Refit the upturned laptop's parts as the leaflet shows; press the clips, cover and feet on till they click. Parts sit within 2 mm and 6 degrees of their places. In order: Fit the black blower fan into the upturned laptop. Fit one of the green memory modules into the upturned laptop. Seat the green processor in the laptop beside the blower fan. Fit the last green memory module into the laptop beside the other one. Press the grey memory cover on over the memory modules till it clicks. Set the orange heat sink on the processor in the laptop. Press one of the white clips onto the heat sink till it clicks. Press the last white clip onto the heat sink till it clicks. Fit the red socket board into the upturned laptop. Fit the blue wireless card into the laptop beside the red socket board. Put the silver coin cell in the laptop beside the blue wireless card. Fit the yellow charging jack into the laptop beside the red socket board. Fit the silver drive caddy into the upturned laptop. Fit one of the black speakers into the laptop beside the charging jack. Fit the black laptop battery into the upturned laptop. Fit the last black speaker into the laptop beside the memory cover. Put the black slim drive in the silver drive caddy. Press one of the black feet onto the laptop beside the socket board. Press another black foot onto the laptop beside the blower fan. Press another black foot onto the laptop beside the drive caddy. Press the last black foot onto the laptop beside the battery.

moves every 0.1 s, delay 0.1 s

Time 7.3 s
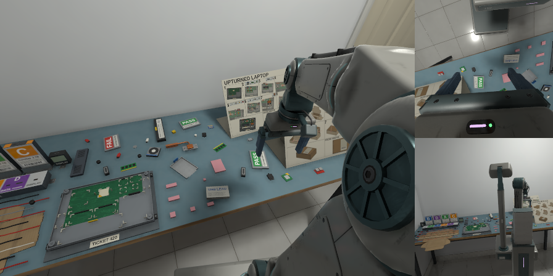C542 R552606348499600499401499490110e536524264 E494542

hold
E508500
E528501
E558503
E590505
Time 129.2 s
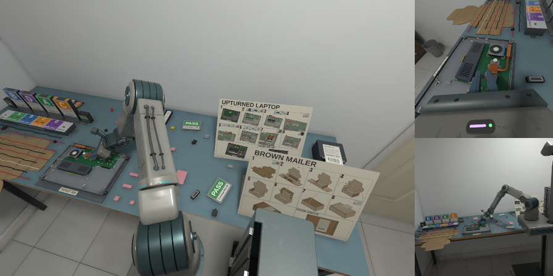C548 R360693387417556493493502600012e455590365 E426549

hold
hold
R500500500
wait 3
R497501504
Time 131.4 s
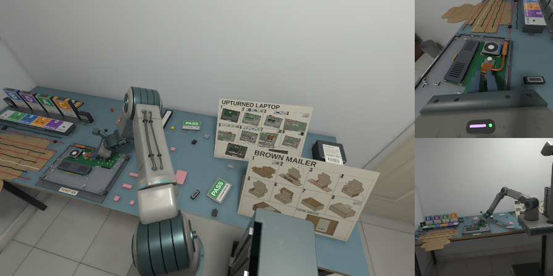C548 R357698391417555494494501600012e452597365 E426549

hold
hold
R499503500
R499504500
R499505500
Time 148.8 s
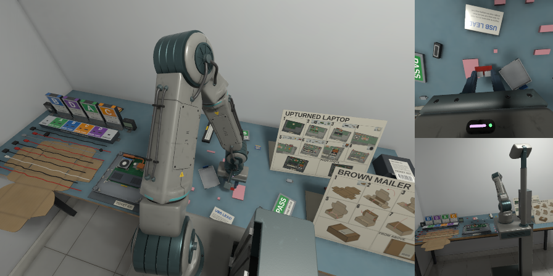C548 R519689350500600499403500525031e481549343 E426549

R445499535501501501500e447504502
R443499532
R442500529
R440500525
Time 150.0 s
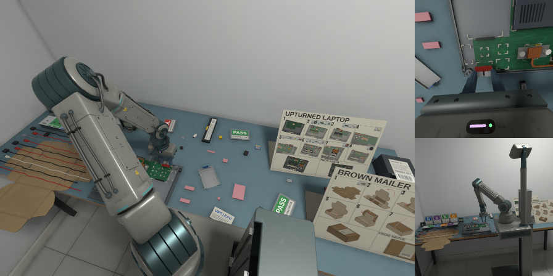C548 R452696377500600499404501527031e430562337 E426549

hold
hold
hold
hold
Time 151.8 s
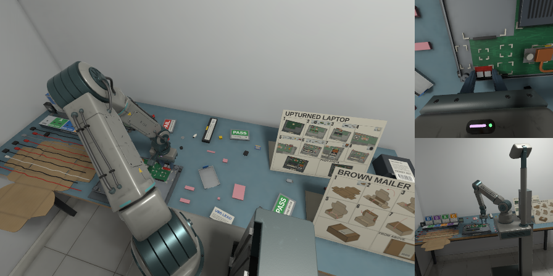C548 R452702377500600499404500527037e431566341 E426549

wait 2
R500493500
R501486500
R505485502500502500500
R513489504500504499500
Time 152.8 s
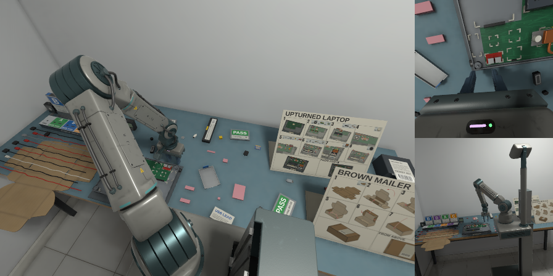C548 R467695382501600502409501541037e438563343 E426549

R559498519503523498500e522511520
R560498518503525498500e520513519
R559498518503527497500
R559499518503528497500
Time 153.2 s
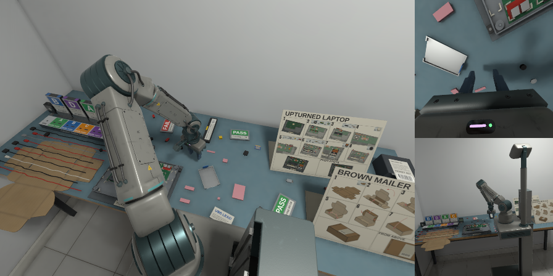C548 R492694390505600505429500570041e447569352 E426549

R559499518503528496500
R560500518502529496500
R559501518502529496500
R559502517502528495500
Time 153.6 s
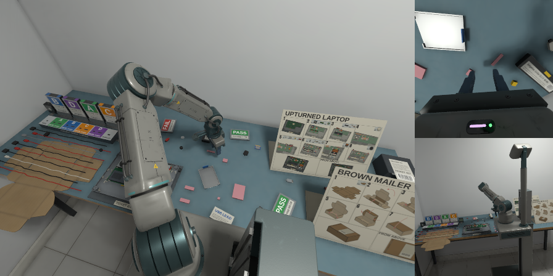C548 R518694398513599504465501594041e456580361 E426549

R559502516501526495500
R558503517501525496500
R558506517501523496500e533540516
R557507516500521496500
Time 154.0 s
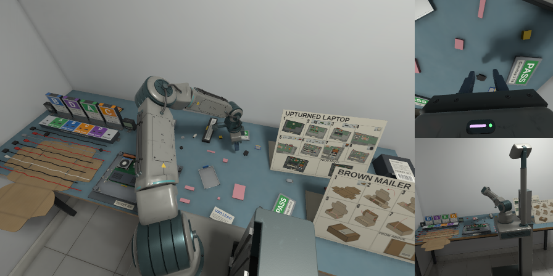C548 R547696407520598498508501600041e468596368 E426549

R551509514500517497500
R543511512500513498500
R529511508500508499500
R516510505501503499500
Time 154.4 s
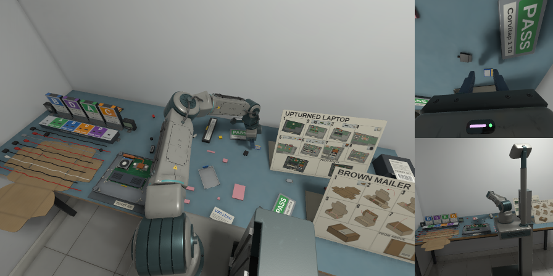C548 R564700411522597492527501596041e485609371 E426549

R506505503
hold
hold
R499500500500500500500
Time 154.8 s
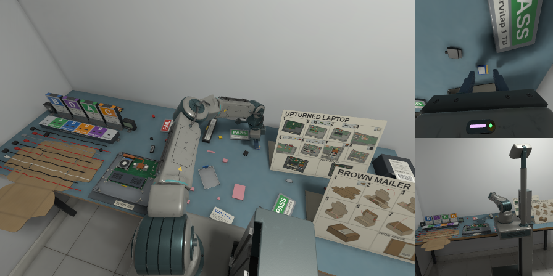C548 R567702412523597493528500596041e486611371 E426549

R500500500
hold
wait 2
R505505497
R509510494
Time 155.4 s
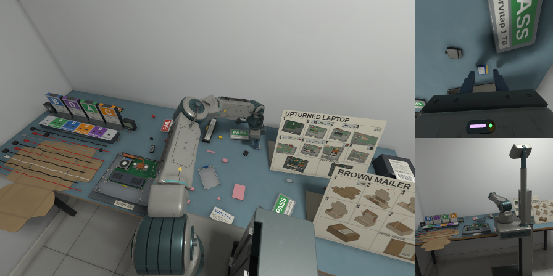C548 R568702412523597493528500596041e487611371 E426549

R509512495
R505511498
R501507500
hold
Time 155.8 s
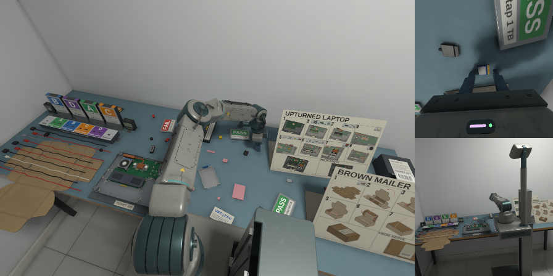C548 R570707411523597493528500596041e490614371 E426549

R500500500
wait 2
R500500499500500500481
hold
R500500500
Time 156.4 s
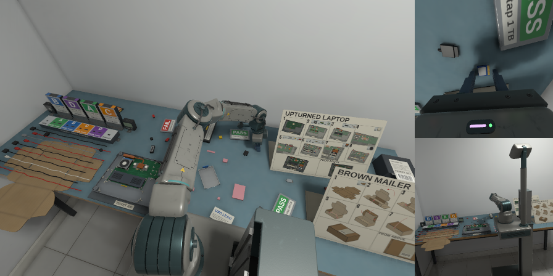C548 R570707411523597493528500596026e490614371 E426549

hold
hold
R500500500500500500494
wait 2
R500492500
R499485500
R490484502e488492501
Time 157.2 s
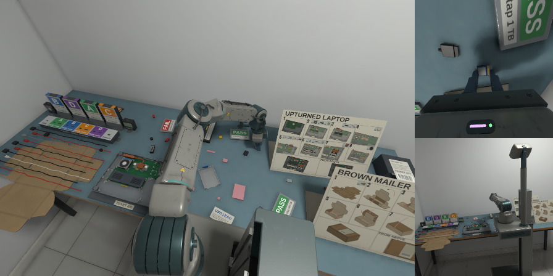C548 R570705411523597493528500596026e489612371 E426549

R481488505
R473496508
R472503508
R481511506
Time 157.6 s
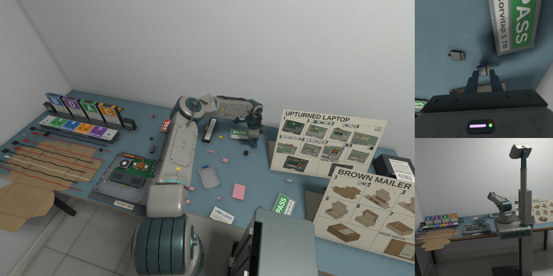C548 R562701413523597493528500596026e480610371 E426549

R493515502
R499513500
R500508500
hold
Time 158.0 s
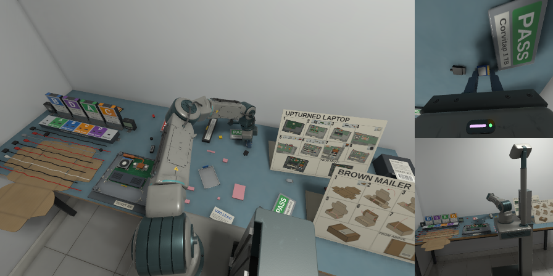C548 R558706414523597493528500596026e480613371 E426549

R500501500
hold
hold
R500501500500500500515
hold
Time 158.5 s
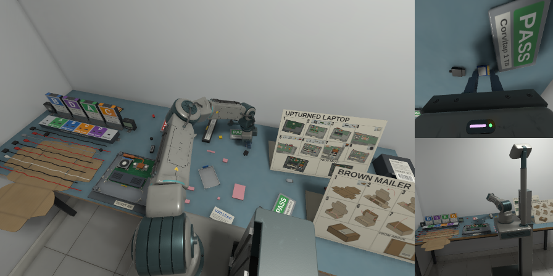C548 R558707414523597493528500596028e480613371 E426549

hold
hold
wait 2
R501492500
R501480500
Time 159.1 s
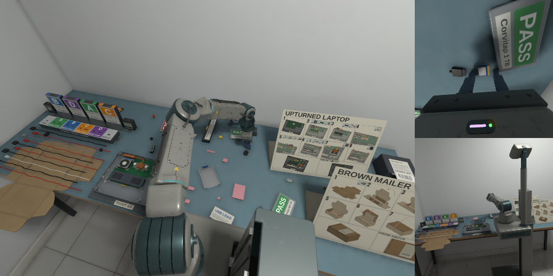C548 R558707414523597493528500596041e480612371 E426549

R500462500
R500449499e490471496
R500441499500499500500e490468495
R500440499500497500500
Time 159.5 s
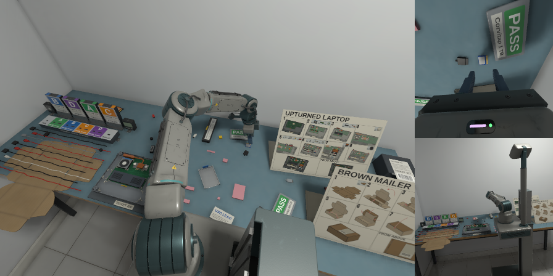C548 R558689414523597493528500596041e477600370 E426549

R500443500500495501500
R500452500500493501500
R500468500500488502500
R499485501500483503503
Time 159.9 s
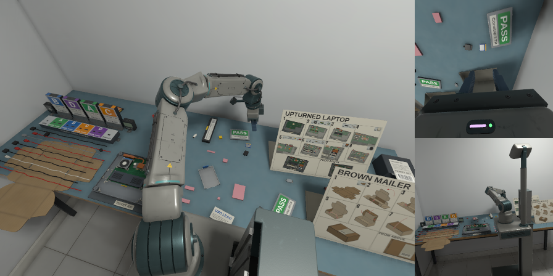C548 R558666415522597496519500598041e476587366 E426549

R500495501500475504500e507486495
R500499501499469505500
R499500501499466505500
R498500501498464505500
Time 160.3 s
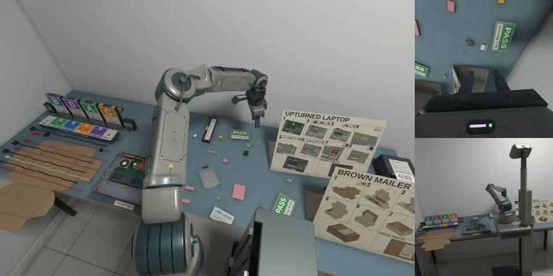C548 R558664415516599503479500598044e481580364 E426549

R498500500497464505500
R498500500497464505500
R499500500497465504500e516497497
R499500500496466504500
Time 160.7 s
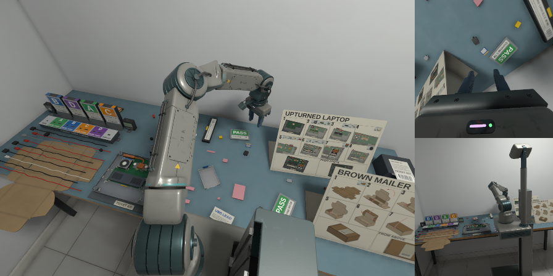C548 R557664415505600505431500573044e488576361 E426549

R498501499496470503500
R500504499497476502500
R499518499498483501500
R499536499498488501500
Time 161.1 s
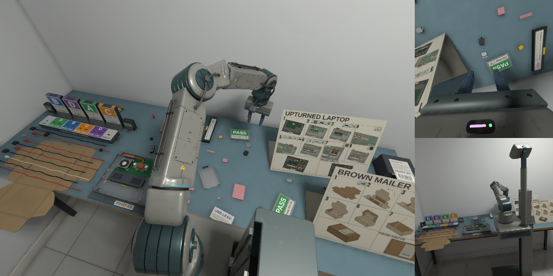C548 R557666415500600502408499539044e493578362 E426549

R500551500498493500500
R501558500499496500500
R500556500500497500500e506533510
R500549500e506530508
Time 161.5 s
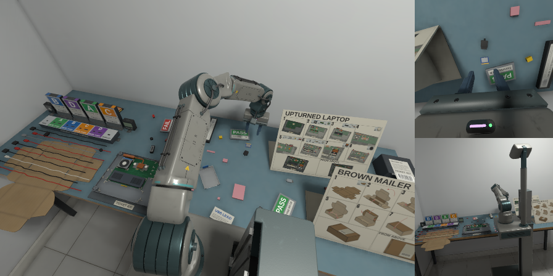C548 R557691415499600499404500529044e497591366 E426549

R499536500e504522505
R500522500e503513502
R500509500e500506501
hold
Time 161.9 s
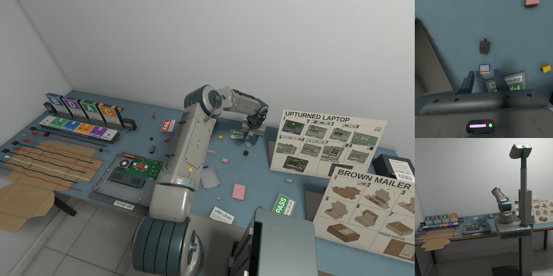C548 R557702415500600500404500529044e498598367 E426549

hold
R500500500
R500500500
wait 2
R499506500
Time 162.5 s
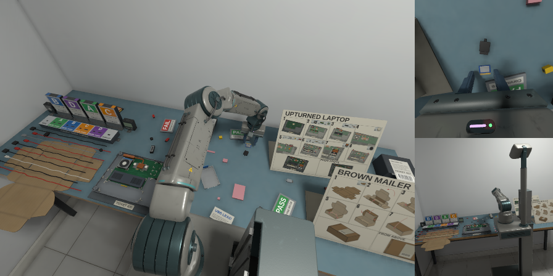C548 R556702415500600500404500529044e498598367 E426549

R498512501500499500500
R498513501
R499510500
R500506500
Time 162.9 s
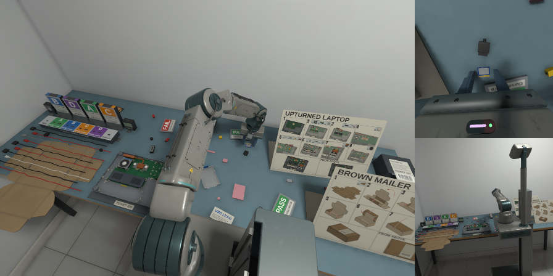C548 R556706415500600500404500528044e498601368 E426549

hold
hold
hold
R500500499500500500481
hold
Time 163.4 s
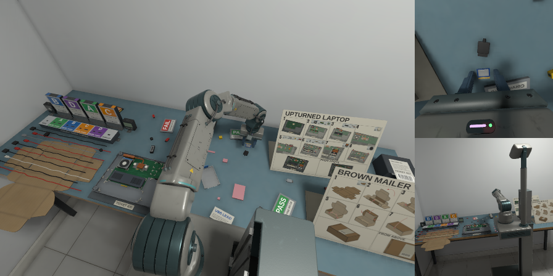C548 R556707415500600500404500528044e499601368 E426549

R500499500
hold
hold
R500500500500500500494
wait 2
R500492500
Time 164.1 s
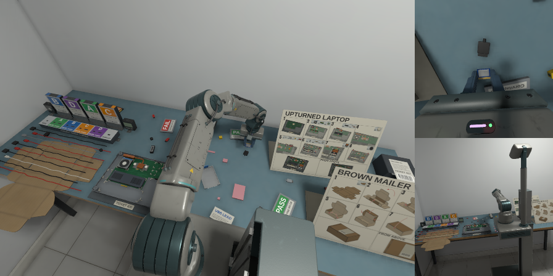C548 R556707415500600500404500528029e499601368 E426549

R499484499
R492480497
R481482494
R466484490
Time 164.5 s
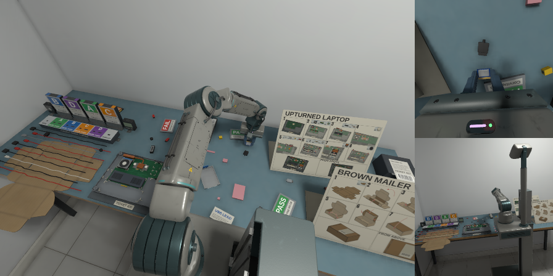C548 R553701414500600500404500528029e494594367 E426549

R452487486
R444491483e456471494
R442493482e456473491
R442495482e458476489
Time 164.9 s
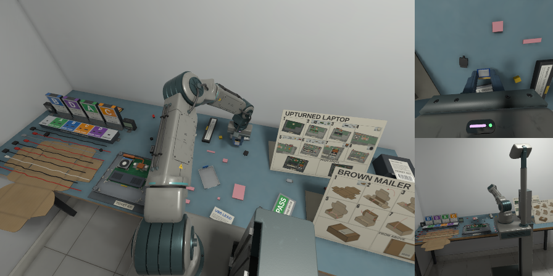C548 R530696407500600500404500528029e477581364 E426549

R442496482e461478487
R442497482e462480486
R442498482e463482484
R442500482e464485483
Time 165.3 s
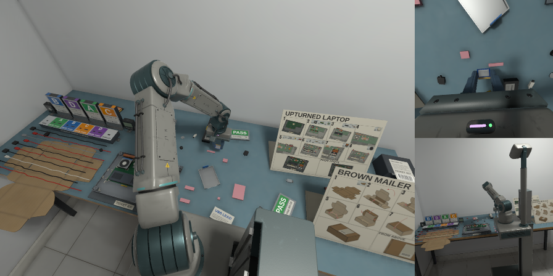C548 R504694399500600500404500528029e460572358 E426549

R442501483e464488482
R442500483e464489481
R442501482e465490480
R441501482e466492479
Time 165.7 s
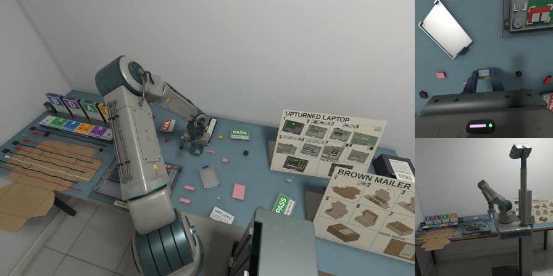C548 R479695391500600500404500528029e444566349 E426549

R441502482e466495477
R442503482500499501500e466497476
R443504483e468499477
R449504485
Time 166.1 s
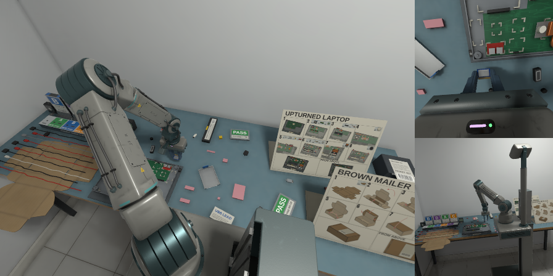C548 R457695384500600500404500527029e430565339 E426549

R457505487
R470506490
R483506495
R493504499
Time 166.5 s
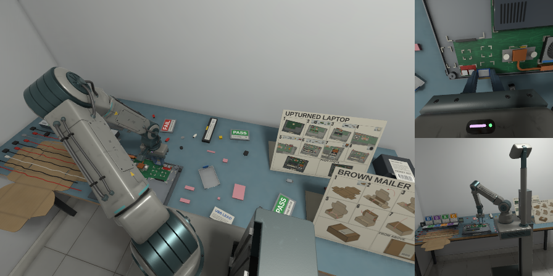C548 R441698379500600500404500527029e422566334 E426549

hold
hold
hold
hold
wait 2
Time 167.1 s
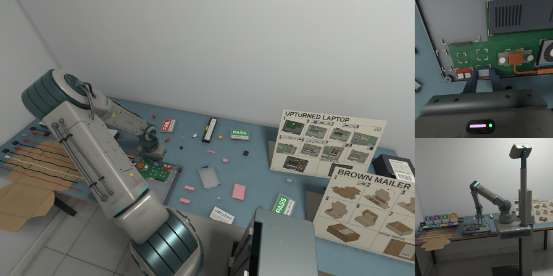C548 R440699379500600500404500527029e422566334 E426549

R500505499500500499500
R500509499
R499509499
R500506500
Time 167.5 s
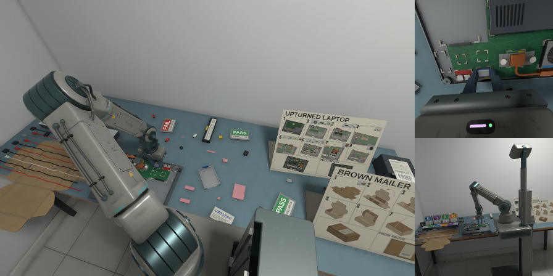C548 R440702378501600499404501527029e421568335 E426549

R500503500
R500501500
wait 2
R500501500500500500510
R500501500500500500504
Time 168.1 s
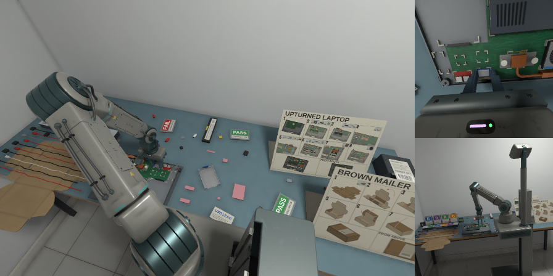C548 R440702379500600500404501527031e421569335 E426549

R502501499
hold
hold
hold
hold
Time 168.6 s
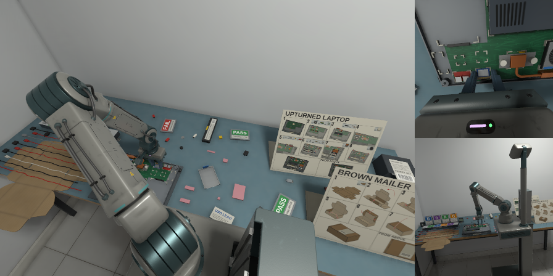C548 R440702379500600500404500527033e422569335 E426549

R501494499
R502487501
R505485510
R510489520
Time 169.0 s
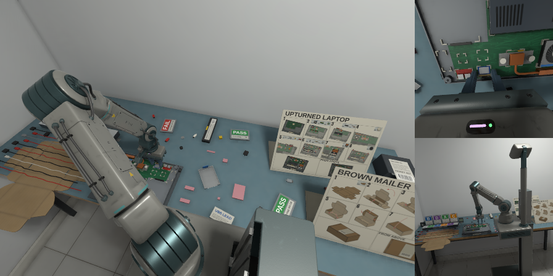C548 R440698380500600500404500527033e422566334 E426549

R518493534
R523494546
R527496553e513521526
R527499554
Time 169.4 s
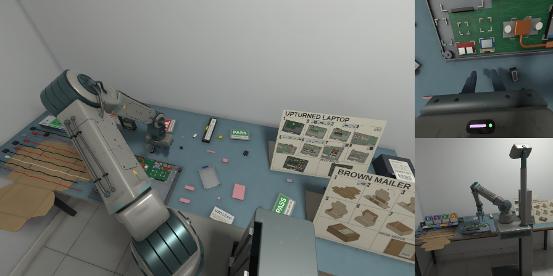C548 R450695399500600499404500527033e427572343 E426549

R527502554
R526504553
R524508548
R520511540
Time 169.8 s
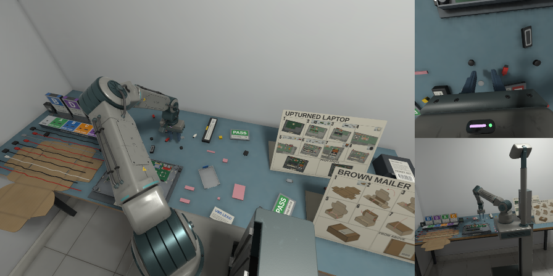C548 R462698423500600499404501527033e436585356 E426549

R513512527
R507511514
R502507505
hold
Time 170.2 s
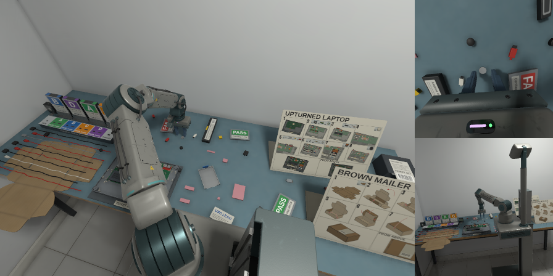C548 R465702429500600499404500527033e441593361 E426549

R500500500
hold
hold
R502506500
R503512500500500501500
